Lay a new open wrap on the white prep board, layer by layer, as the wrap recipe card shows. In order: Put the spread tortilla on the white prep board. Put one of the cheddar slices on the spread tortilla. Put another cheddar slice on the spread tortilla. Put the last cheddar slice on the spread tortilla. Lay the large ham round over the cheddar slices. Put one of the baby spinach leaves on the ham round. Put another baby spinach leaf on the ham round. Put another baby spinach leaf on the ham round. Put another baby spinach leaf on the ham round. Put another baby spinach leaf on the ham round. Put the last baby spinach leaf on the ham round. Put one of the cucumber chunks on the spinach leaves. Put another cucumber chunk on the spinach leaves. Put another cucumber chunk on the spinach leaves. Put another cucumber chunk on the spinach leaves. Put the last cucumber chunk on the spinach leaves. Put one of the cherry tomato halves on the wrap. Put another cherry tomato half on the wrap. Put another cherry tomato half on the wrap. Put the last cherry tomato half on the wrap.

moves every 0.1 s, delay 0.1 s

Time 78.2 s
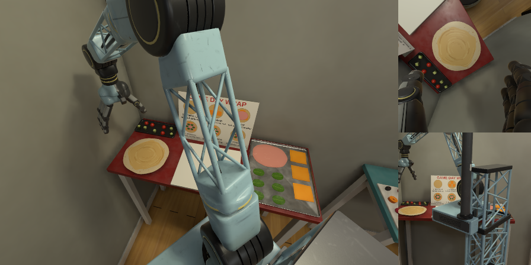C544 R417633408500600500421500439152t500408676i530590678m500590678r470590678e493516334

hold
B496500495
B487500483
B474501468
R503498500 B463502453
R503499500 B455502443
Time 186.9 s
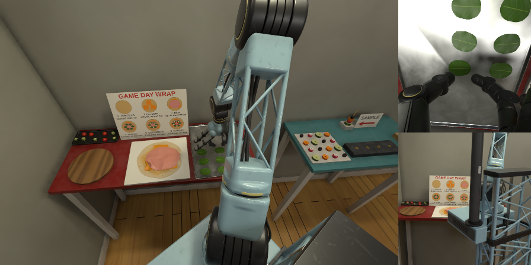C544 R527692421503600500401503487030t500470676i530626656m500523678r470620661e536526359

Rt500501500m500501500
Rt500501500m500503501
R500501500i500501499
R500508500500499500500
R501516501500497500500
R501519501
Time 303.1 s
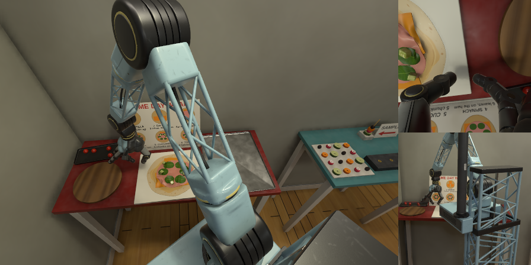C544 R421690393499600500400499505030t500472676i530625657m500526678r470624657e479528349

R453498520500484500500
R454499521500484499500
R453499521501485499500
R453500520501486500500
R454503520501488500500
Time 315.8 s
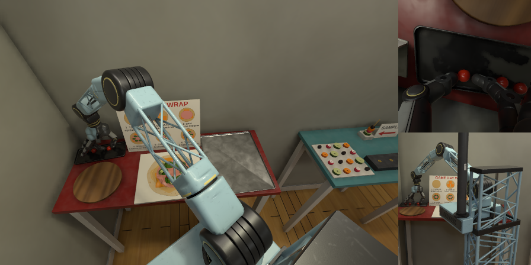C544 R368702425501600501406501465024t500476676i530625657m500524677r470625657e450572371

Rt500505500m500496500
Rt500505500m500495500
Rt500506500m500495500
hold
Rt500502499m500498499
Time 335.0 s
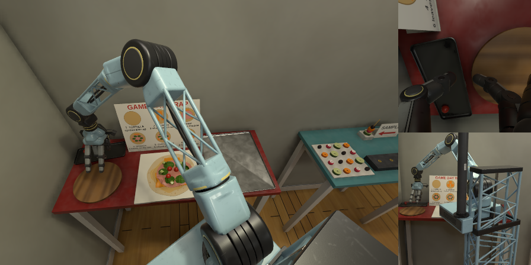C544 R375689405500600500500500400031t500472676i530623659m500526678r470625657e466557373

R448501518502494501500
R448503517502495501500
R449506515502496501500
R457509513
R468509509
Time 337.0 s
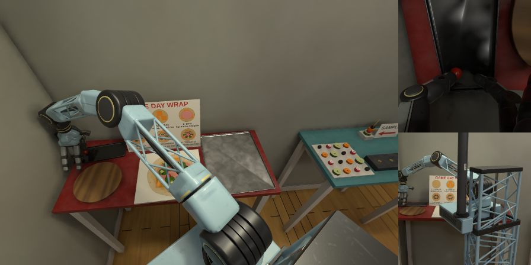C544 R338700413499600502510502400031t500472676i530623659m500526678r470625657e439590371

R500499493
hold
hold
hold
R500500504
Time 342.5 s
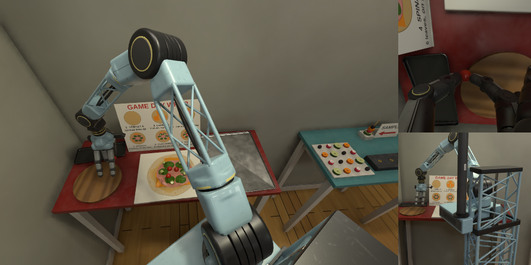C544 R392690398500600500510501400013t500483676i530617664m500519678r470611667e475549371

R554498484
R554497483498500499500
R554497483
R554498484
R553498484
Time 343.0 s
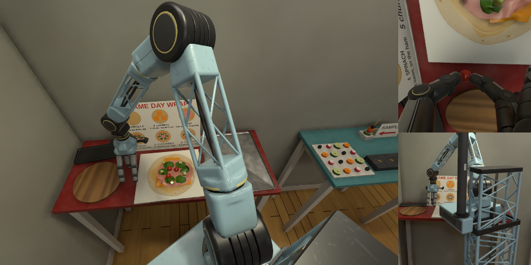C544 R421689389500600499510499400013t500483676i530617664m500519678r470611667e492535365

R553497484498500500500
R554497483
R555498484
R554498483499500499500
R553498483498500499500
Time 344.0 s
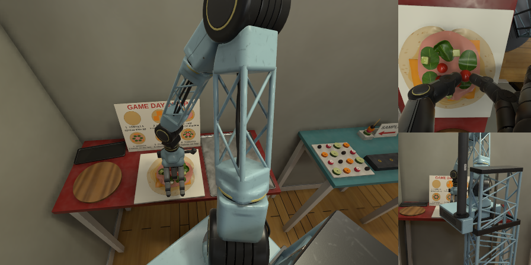C544 R474689373500600496510496401013t500483676i530617664m500519678r470611667e521518348

R502521499t500503499m500494498
R501513499t500501499m500498499
R500505500t500499500m500501500
hold
Rt500499500m500501500
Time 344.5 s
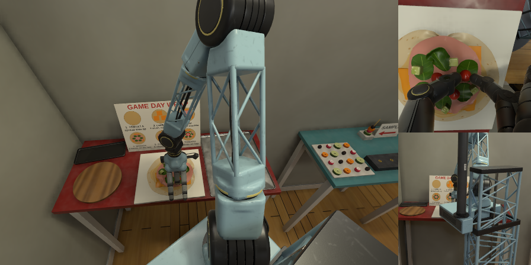C544 R476697372500600496510496401015t500482676i530617664m500520678r470611667e518522354

Rt500499500m500501500
Rt500497500m500503500
Rt500496500m500503500
hold
Rt500496500i500503497r500505496
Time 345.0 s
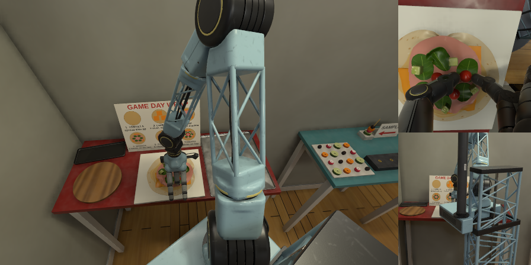C544 R476697372500600496510496401021t500479676i530617664m500523678r470611667e518522354

Ri500505495m500499500r500509493
Rr500510492
Ri500509492r500508494
Rr500505496
Ri500509492
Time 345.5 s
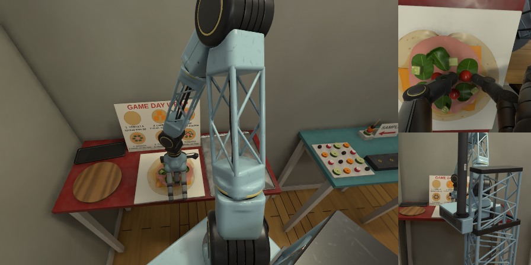C544 R476697372500600496510496401024t500476676i530619662m500523678r470623658e518522354

R500498500i500505496r500501499
R500487500i500504496
R499473501t500499500i500502498m500501500
R495460502501500500500t500495500m500504500
R491454504t500492500m500508500
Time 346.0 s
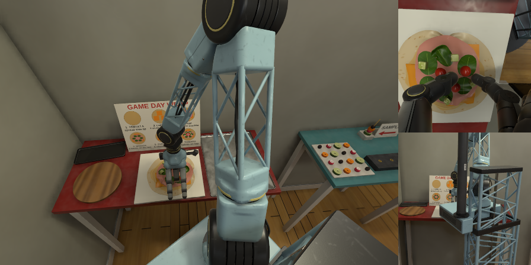C544 R475689373501600496510496401025t500475676i530625657m500523678r470624657e521519349

R487451505502500500500t500489500m500510500
R486451506502500501500t500488500m500511500
R487458505t500488500m500512500
R490468505501500500500t500488500m500512500
R494483504t500488500m500512500
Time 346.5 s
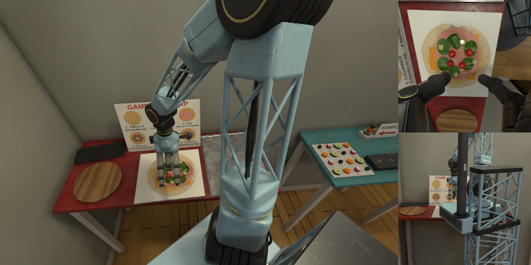C544 R469665375500600500510500400055t500460676i530625656m500538678r470624657e525508327

R498494501t500488500m500511500
R500500500t500488500m500511500
Rt500488500m500511500
Rt500488500m500512500
Rt500487500m500512500
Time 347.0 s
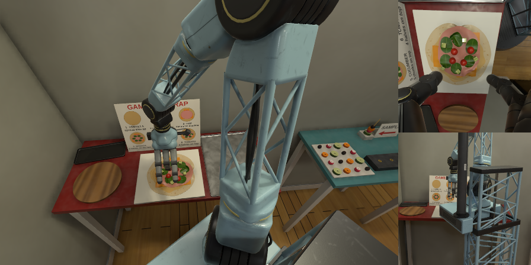C544 R468662376500600500510500400089t500443676i530625656m500556678r470624657e525507323

Rt500487500m500512500
Rt500486500m500511500
Rt500488499m500511499
Rt500492500m500511500
Rt500490500m500511500
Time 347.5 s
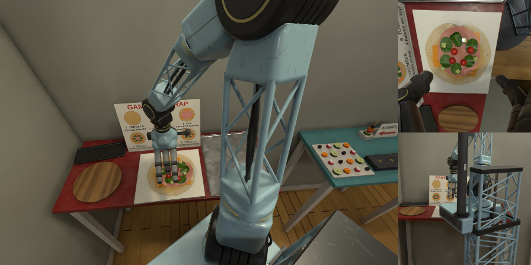C544 R468662376500600500510500400125t500425676i530625656m500574678r470624657e525507323

Rt500488500m500511500
Rt500487500m500510500
Rt500493501m500507500
hold
Rt500497499
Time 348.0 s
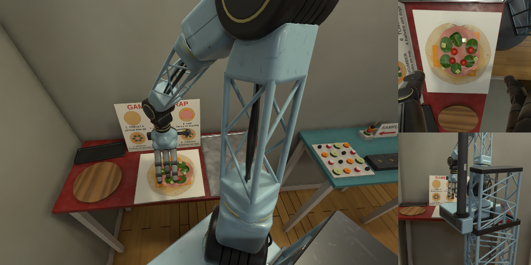C544 R468662376500600500510500400152t500410677i530625656m500590678r470624657e525507323

hold
hold
hold
hold
hold
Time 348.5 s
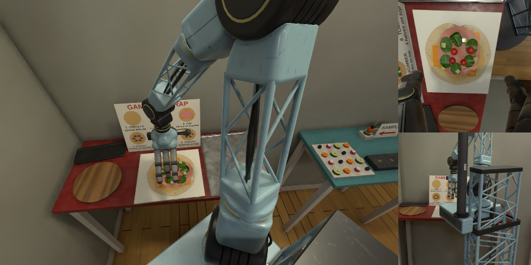C544 R468662376500600500510500400152t500408676i530625656m500590678r470624657e525507323

hold
hold
hold
hold
hold
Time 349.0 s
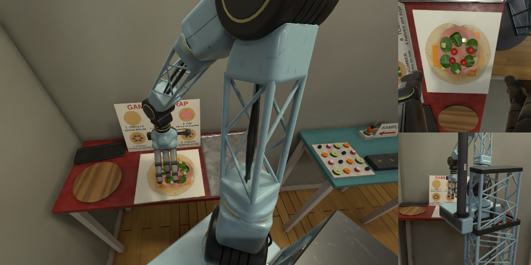C544 R468662376500600500510500400152t500407676i530625656m500590678r470624657e525507323

done
